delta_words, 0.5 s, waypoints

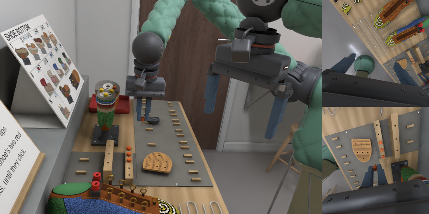R -19 377 790, 0 100 1, -99 0 -11, 13. L 157 206 461, 0 100 0, -74 0 68, 110. Camera 524, 4 40 92, 100 -10 0

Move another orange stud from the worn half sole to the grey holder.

R left 24 down 70 near 89 tipnear 1 close 13 L right 0 tipaway 0
